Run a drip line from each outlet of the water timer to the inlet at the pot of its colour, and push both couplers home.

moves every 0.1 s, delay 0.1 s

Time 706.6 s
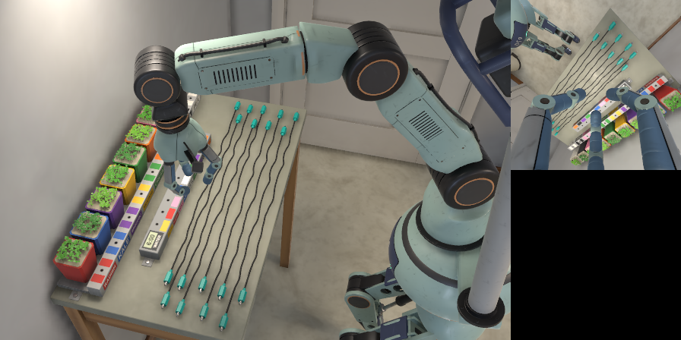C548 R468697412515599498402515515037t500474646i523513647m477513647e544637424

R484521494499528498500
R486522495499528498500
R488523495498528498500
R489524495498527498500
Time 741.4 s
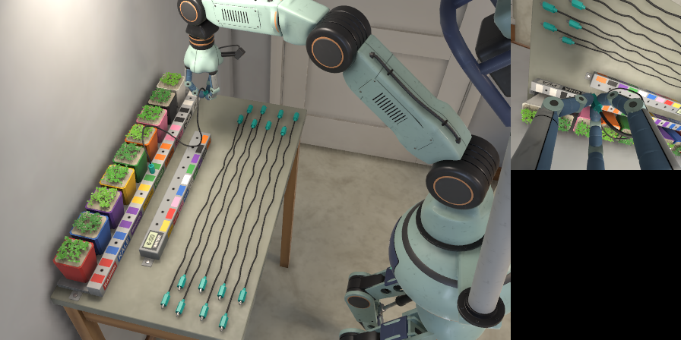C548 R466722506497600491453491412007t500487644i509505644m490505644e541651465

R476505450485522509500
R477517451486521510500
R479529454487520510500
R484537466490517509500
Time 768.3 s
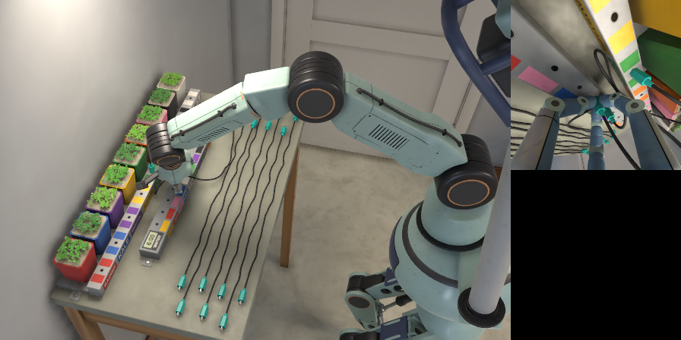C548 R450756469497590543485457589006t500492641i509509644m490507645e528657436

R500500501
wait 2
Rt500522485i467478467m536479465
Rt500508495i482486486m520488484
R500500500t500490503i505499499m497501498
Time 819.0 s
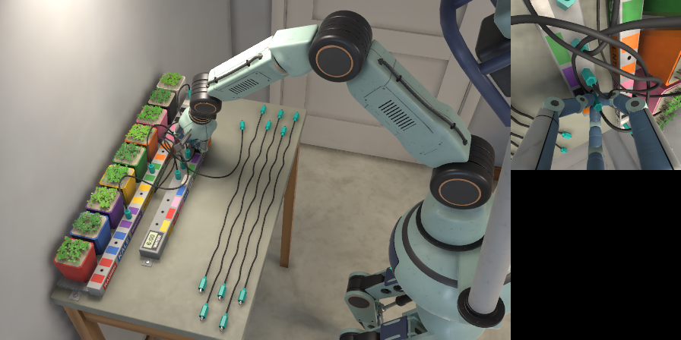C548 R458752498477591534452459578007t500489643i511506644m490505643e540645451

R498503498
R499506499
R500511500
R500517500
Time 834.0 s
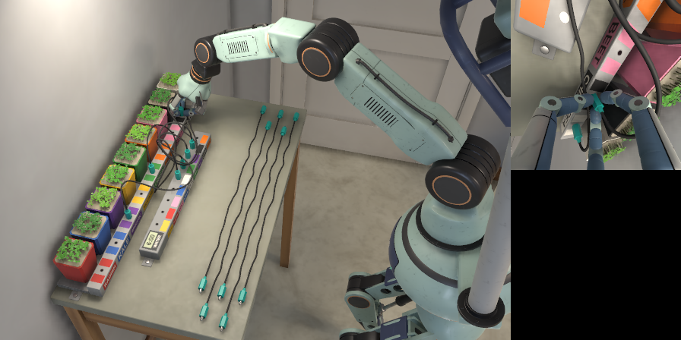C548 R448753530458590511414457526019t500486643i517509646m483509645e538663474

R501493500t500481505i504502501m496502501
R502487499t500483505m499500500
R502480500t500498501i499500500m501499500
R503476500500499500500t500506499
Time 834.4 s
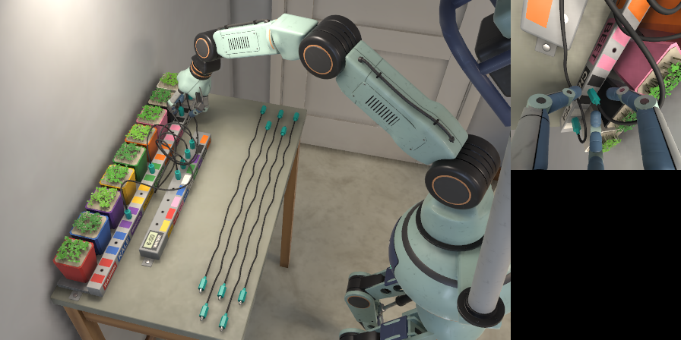C548 R448749529458590511414457527043t500466648i523513647m476513647e539661473

R505467501500495498500t500508498
R510461502499491496500
R517460503498484492500
R523465504498479489500
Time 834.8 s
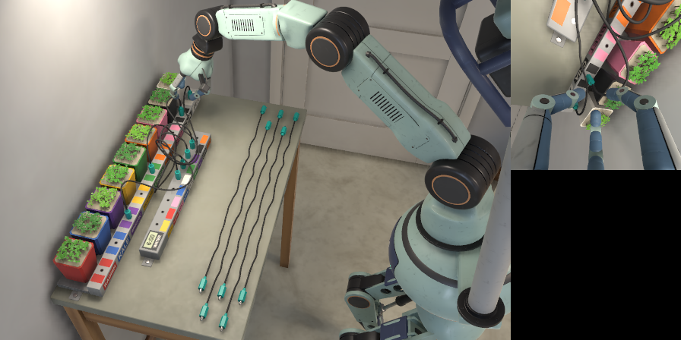C548 R453732530463593505408463514037t500474647i523513647m478513647e543656474

R529473505499476489500
R532480505500475488500
R534487505502475488500
R534493505503476488500
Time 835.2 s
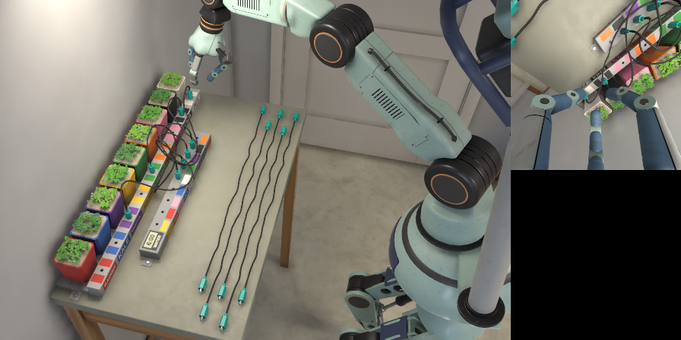C548 R465723532477597495404476485037t500474646i523513647m478513647e545657477

R534497505503476488500
R534501505504476489500
R534506504505475490500
R532509503507475490500
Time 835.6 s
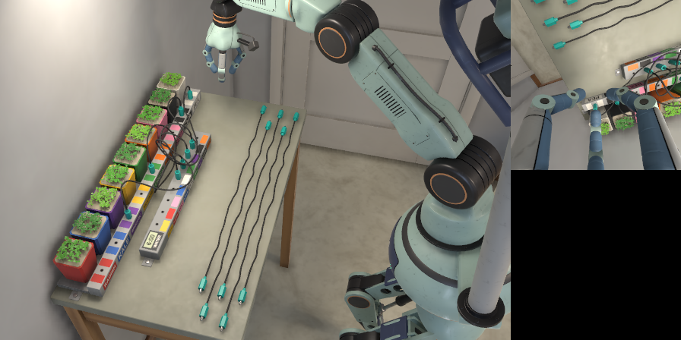C548 R482723534496600497416495446036t500474646i523513647m478513647e548652477

R531514503508476490500
R529519502508476491500
R527524502509476492500
R524528502510476493500
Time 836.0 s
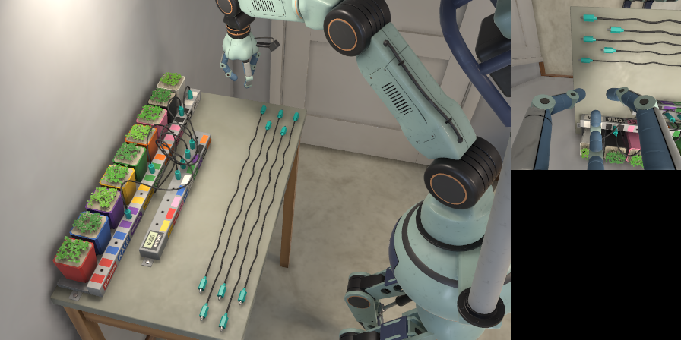C548 R495731536508599510442513420036t500474646i523513647m478513647e551645472

R519534501510476494500
R515538500510478496500
R510535500508482497500
R505529499506487498500
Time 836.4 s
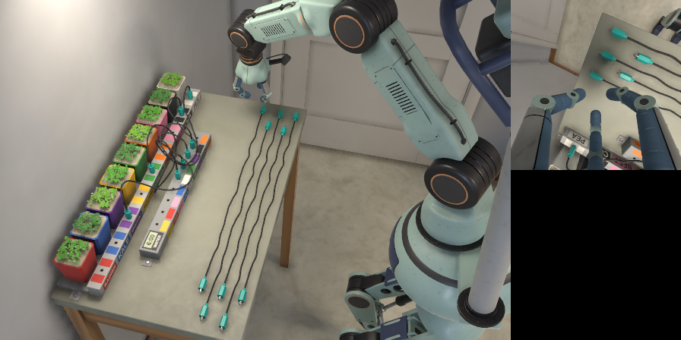C548 R502744536509596525468527409036t500474646i523513647m478513647e552642469

R502523499503493499500
R501515500
R500507501
R500503500
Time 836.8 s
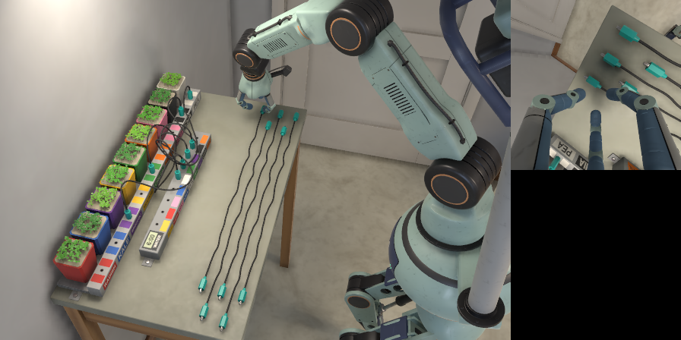C548 R503753537508595530477531408036t500474646i523513647m478513647e551644469

hold
hold
hold
R504506505t500505500i495497500m505497500
R507513510499500500500
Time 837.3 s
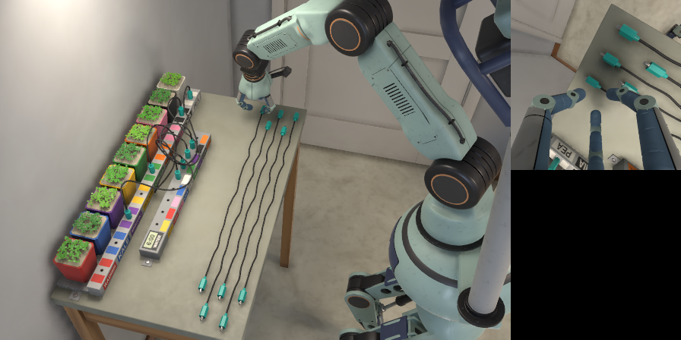C548 R503753537508595530477531408036t500474646i522513647m478513647e550644470

R507515510498500501500t500505500i495497499m505497499
R505514508498500501500t500501500m502499499
R504512504t500501500i498498499m502499499
R501510502t500502500i499499500m501499500
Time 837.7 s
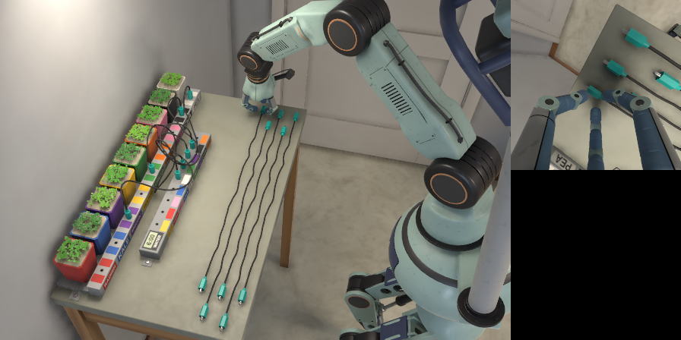C548 R505759540507596528477529407025t500479646i517510646m483510646e550647473

R500507502t500501500m501500500
R501504503i499500500
R501503504499500500500t500501500m501500500
R501503505497500501500
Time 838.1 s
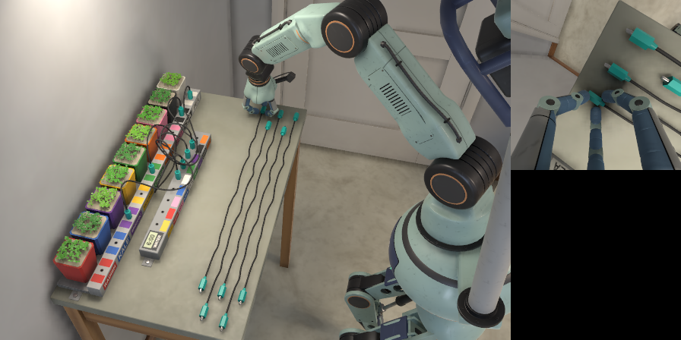C548 R506762541507596528477529407022t500481646i516509646m484509646e550649474

R501502503i499499500
hold
R500502500
hold
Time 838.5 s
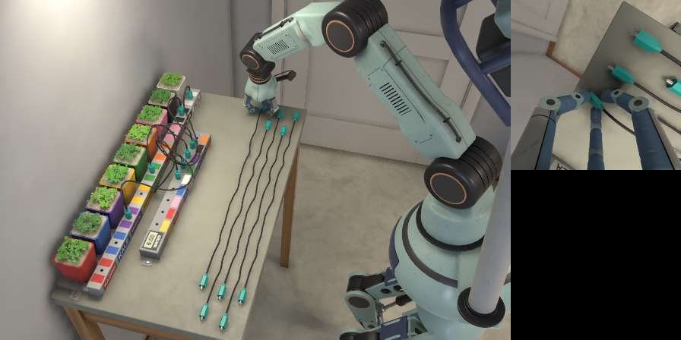C548 R506762543506596526476526406021t500481646i515509646m484509646e550649476

Ri501500500
hold
Rt500500501
hold
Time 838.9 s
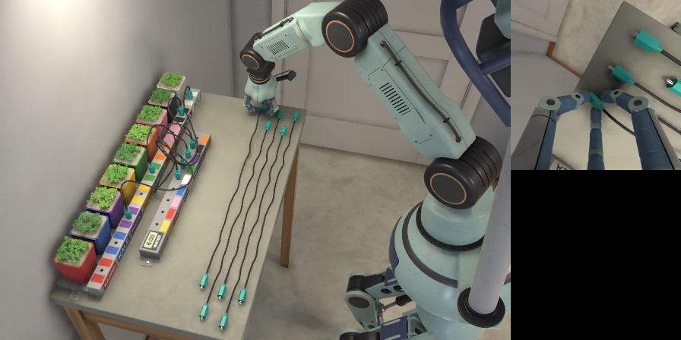C548 R506762543506596526476526406021t500481646i516509646m484509646e550649476

Rt500501501
R501502500500500499500t500499500i496498500m503498500
R501502501503500498500
R500502502506500498500t500499500i496498500m503498500
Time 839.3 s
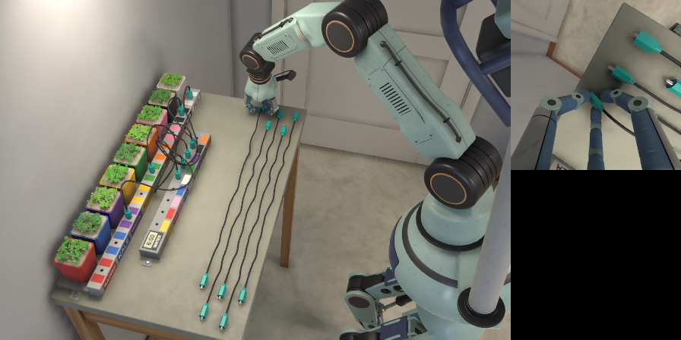C548 R506762543507596528477528407018t500481646i514508647m486508646e550649475

R500501502507500498500i496498500m504498500
R500500501506500499500i500501500
Rt500511495i487493492m513493492
R500497499t500525486i471484476m528484477
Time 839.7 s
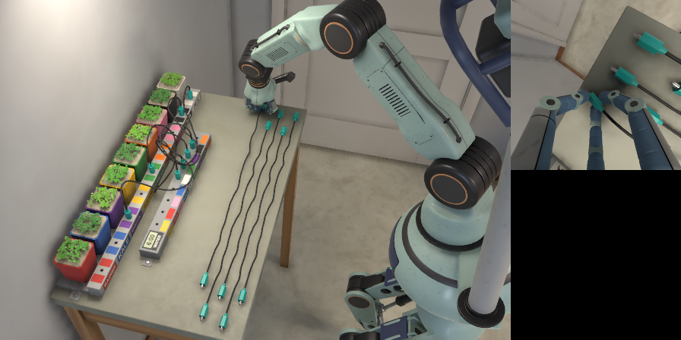C548 R506762544509593535477536409016t500481647i513507647m488507647e549649474

R500491495t500533476i460478459m538479460
R499486492t500530478m537480462
R498484491t500529479i462480462m536481463
R497486492t500528480m536481464
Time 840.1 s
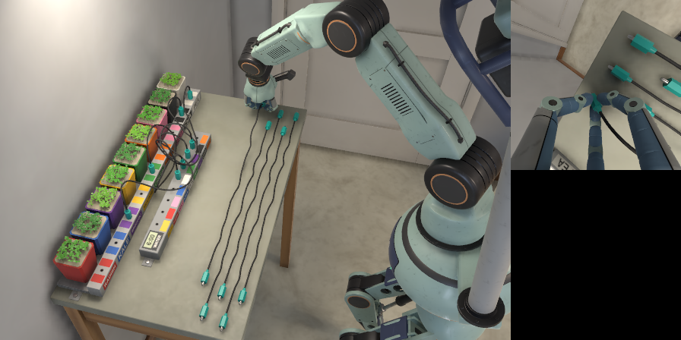C548 R506757541509593535477536410007t500487643i510505644m491504644e550645471

R498492496
hold
hold
hold
R500499499
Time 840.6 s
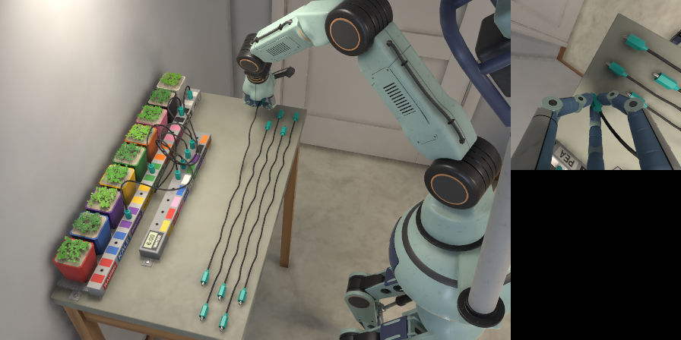C548 R505755540509593535477536410007t500487643i510505644m491504644e551644470

R498491497499501500500
R495480493498503500500
R490468487495506501500
R485460481492509502500
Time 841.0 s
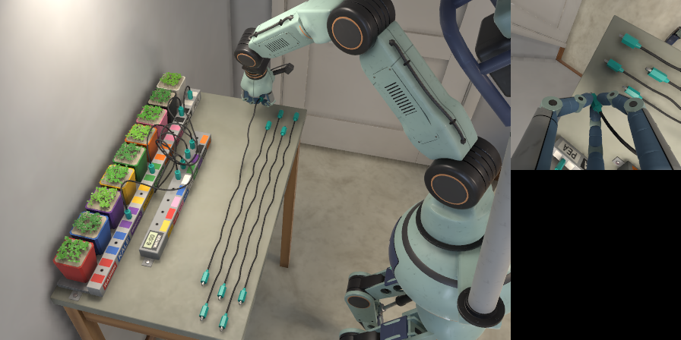C548 R503747537510594531473533409007t500487643i510505644m491504644e552642467

R480457474490512503500
R475459467489513504500i461481462m537482464
R470465461488514505500
R468471458488515506500
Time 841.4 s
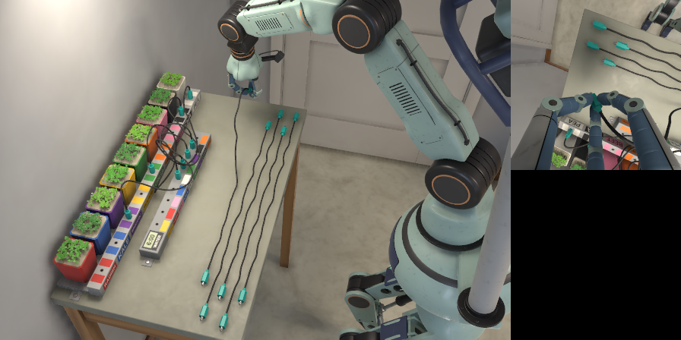C548 R493730522508599515455517412007t500487643i510505644m491505644e552639463

R467477456488516507500
R466483454488516508500
R465489453488516508500
R465493452488517509500
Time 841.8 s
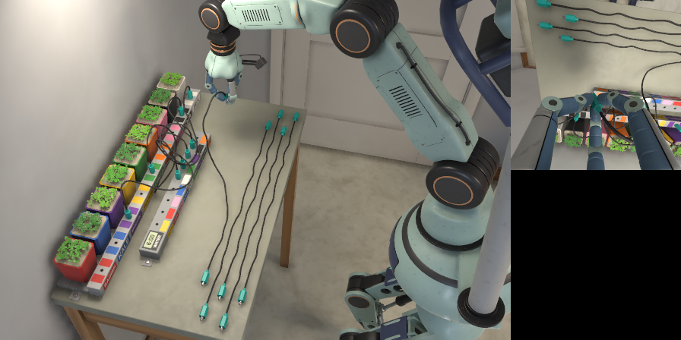C548 R478722502498600497435497424007t500487643i510505644m491505644e550638459

R465499452489516510500
R465503451490516511500
R465508451491516511500
R466513452492515510500i461481461m538482464
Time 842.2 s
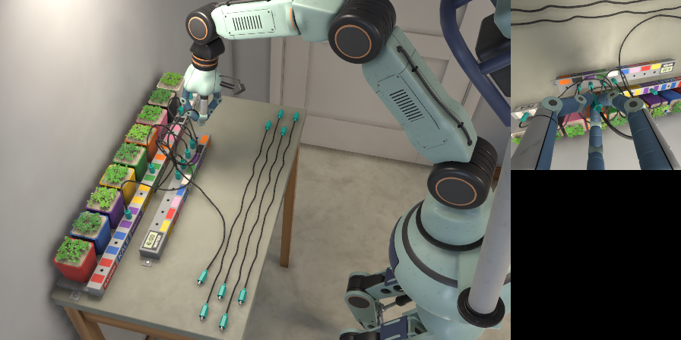C548 R462722481482597485421476443007t500487643i510505644m491505644e549637453

R468521454493514510500
R471529459494512510500
R478534469495510509500
R487534481497507506500
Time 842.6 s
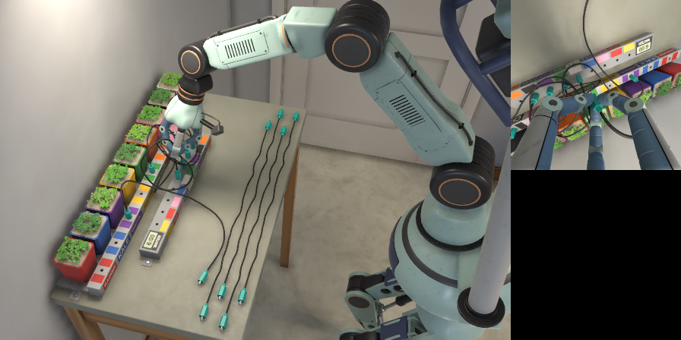C548 R450733464466592481417461461007t500487643i510505644m491505644e545639448

R494529490499504503500
R497520496
R499511499t500527481i461481460m538482463
hold
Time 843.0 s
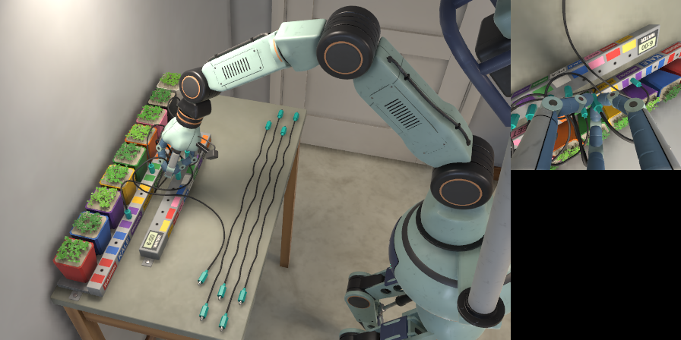C548 R448742461463591482416459464007t500487643i510505644m491505644e543641448

hold
hold
hold
R501508501500500501500
R501515501
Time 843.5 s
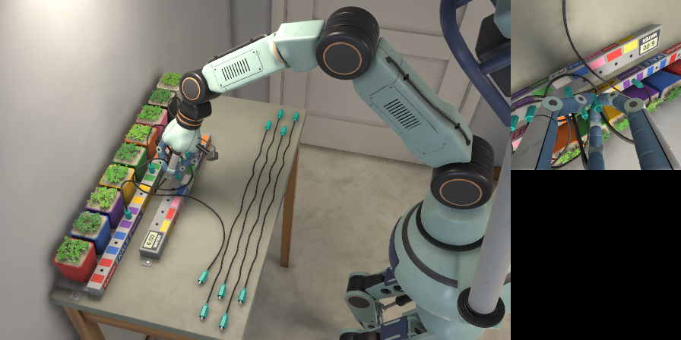C548 R448743461463591482417458464007t500487643i510505644m491505644e542642448

R500518501499500501500t500528479i463479462m536479463
R500518500
R501515499
R500510497
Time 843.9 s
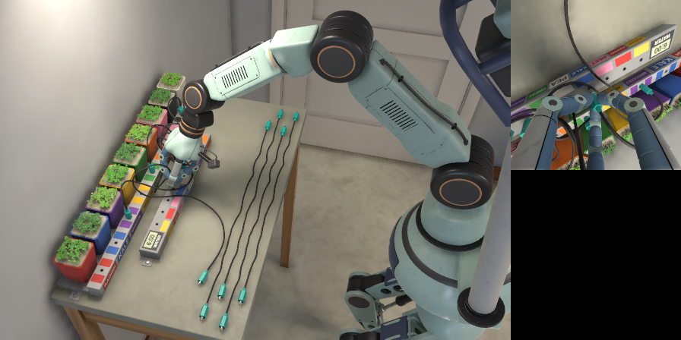C548 R448751461462590481417457464007t500487643i510505644m491504644e540645449

R500505497
hold
R500500501
R500502502
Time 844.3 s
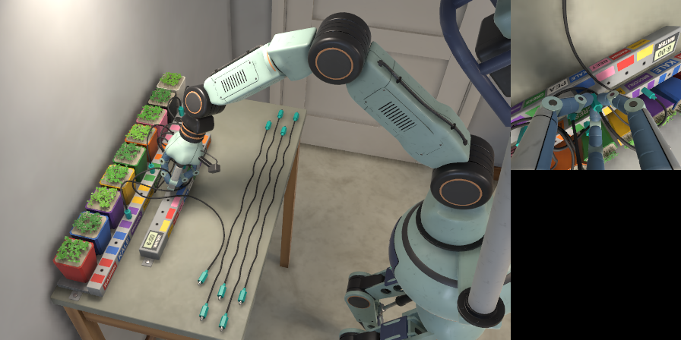C548 R448752460462590481417457464007t500487643i510505644m491504644e539645449

R500505502
R500508501
R500512500
R500517500
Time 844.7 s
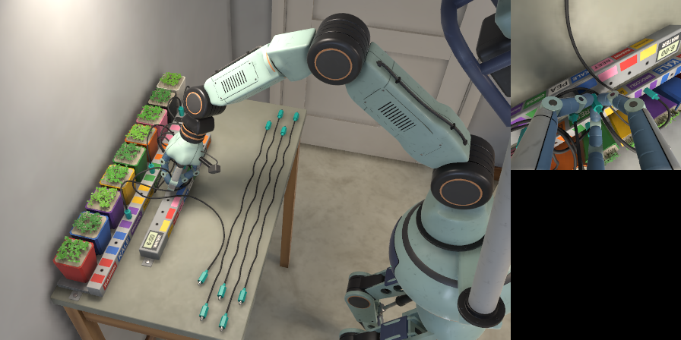C548 R448753461461590481417457464007t500488643i510505644m491505644e539646450

R500521500
R500524500
R499520499t500525483
R499517499
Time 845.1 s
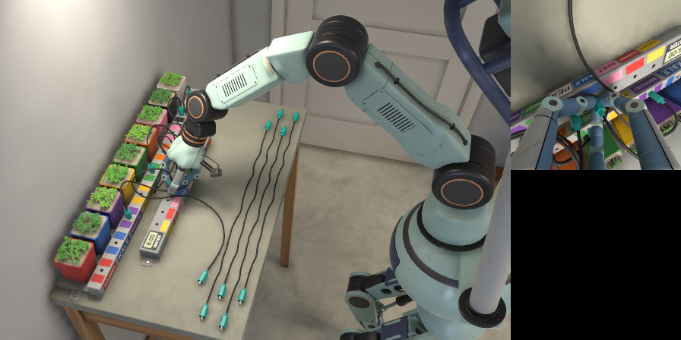C548 R448756461460590481418456464006t500492639i509509644m491507644e538647450

R499511499t500522486
R499505499
R499502499
R500500499
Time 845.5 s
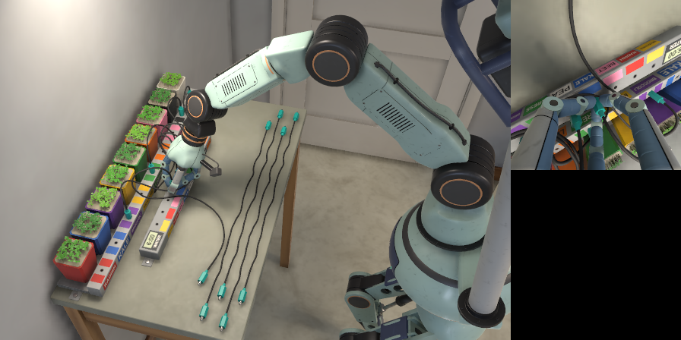C548 R448756461462590481417457464006t500491640i509508644m490507644e538647450

hold
hold
R500500500
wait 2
R500501500t500521486i466478467m533480468
Rt500507496i482487486m518489486
R500500500t500490504i504500499m496502499
R500499500t500484506i513505502m487507502
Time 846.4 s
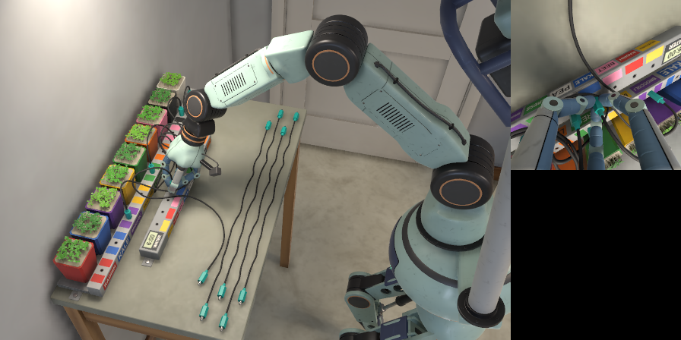C548 R448756461462590481417457464007t500490641i510508645m490506644e538647450

R500498500t500482506i515506502m486508502
R500496500t500481506
R501492500t500482506i504502501m496502501
R502487500t500484505
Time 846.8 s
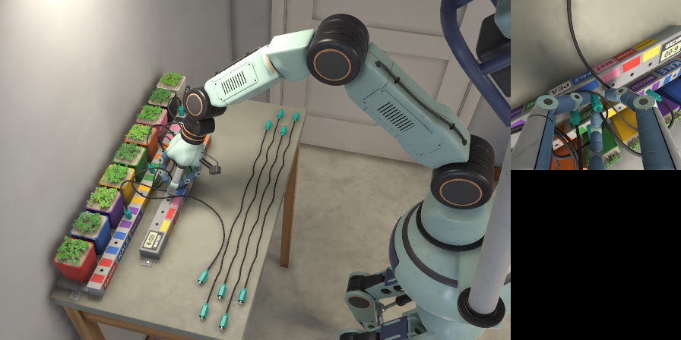C548 R448754461462590481417457464032t500480644i523513646m477513646e539646450

R502482501t500489503i499500500m501499500
R501477500
R501472497502502496500t500504499
R501469494504506492500t500508498
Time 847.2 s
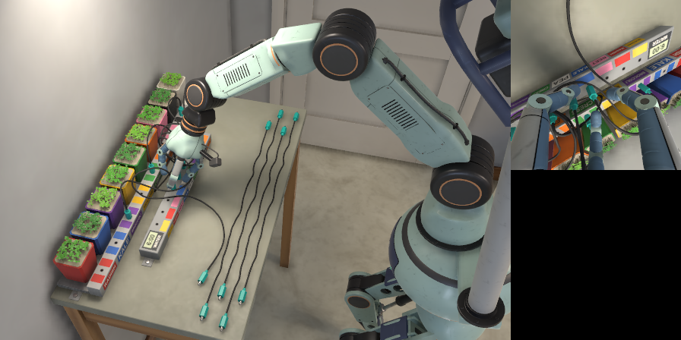C548 R449745461462591481416458464043t500464649i523513647m477513646e543641448

R503468490504513489500t500508498
R504469487504520488500t500505499
R506472484503523488500
R508476480502524489500
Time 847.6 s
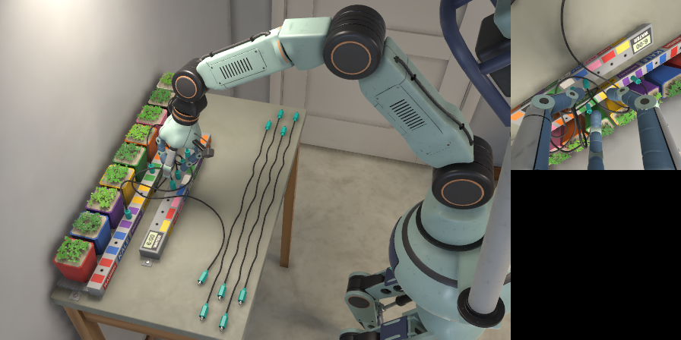C548 R451733458473596492406472478038t500473647i523513647m477513646e545638443

R509480477501525490500
R509484476500526491500
R510488476499526491500
R510491475498526492500
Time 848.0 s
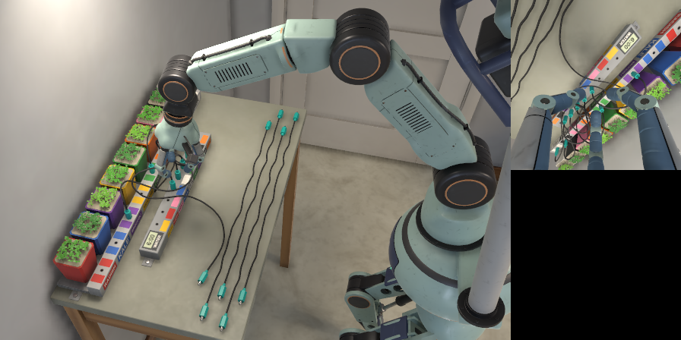C548 R455723447488599501402488518037t500474647i523513647m477513646e545636436

R511494475497525493500
R511496475497525493500
R511498475496526493500
R510500475496526494500
